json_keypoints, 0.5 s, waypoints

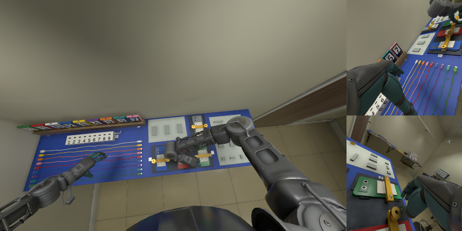R 194 -137 51, -15 -22 -96, -55 -79 26, 22, tips 14 35 122, 23 72 126, 7 72 125, -10 40 66. L 252 413 155, 0 0 -100, -82 57 0, 96, tips 15 12 123, 21 -106 124, 4 -106 125, -13 -107 122. Base. Head -9 69. Camera 215 -9 864, 36 -6 -93, -15 -99 0
{"right": {"points": [211.9, -111.1, 166.6, 205.2, -120.6, 45.4, 182.4, -153.7, 56.4], "thumb": [13.8, 34.8, 122.1], "index": [23.4, 71.5, 125.7], "middle": [6.7, 71.5, 125.3], "ring": [-10.1, 40.2, 66.3]}, "left": {"points": [252.2, 413.8, 274.9, 204.0, 446.3, 155.0, 299.5, 380.4, 154.9], "thumb": [15.0, 12.0, 123.1], "index": [21.1, -105.7, 124.2], "middle": [4.0, -106.2, 125.3], "ring": [-12.5, -106.9, 121.5]}, "base": [0.0, 0.0, 0.000], "head": [-0.151, 1.199]}

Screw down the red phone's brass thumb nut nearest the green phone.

{"right": {"points": [229.3, -107.0, 165.1, 231.4, -102.7, 41.3, 197.4, -152.5, 54.4], "thumb": [13.6, 14.0, 125.1], "index": [23.3, 71.6, 125.7], "middle": [6.8, 71.6, 125.2], "ring": [-10.0, 40.0, 65.8]}, "left": {"points": [251.9, 414.8, 275.3, 203.7, 447.3, 155.4, 299.2, 381.4, 155.3]}, "base": [-0.1, 0.1, 0.000], "head": [-0.153, 1.199]}
